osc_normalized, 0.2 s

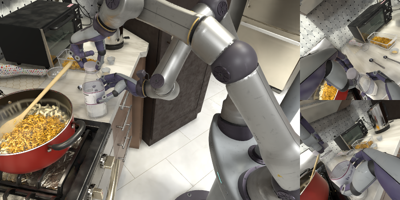R 592 -104 89, 88 33 -35, 35 -94 1, 62, tips 17 9 137, 26 88 138, 6 87 138, -15 85 134. L 603 -95 210, 4 -3 -100, -95 32 -5, 33, tips 17 -27 137, 25 -77 138, 5 -76 139, -11 -27 71. Camera 432 522 579, -3 -77 -64, -100 0 6

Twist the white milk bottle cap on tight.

[0.000, 0.000, 0.000, 0.000, 0.000, 0.000, 0.11, 0.000, 0.000, 0.000, 0.000, 0.000, 0.000, 0.000, 0.000, 0.000, 0.000, 0.000, 0.000, 0.000, 0.000, 0.000, 0.000, 0.000, 0.000, 0.66, 0.000, 0.000, 0.000, 0.000, 0.000, 0.000, 0.000, 0.000, 0.000, 0.000, 0.000, 0.000]
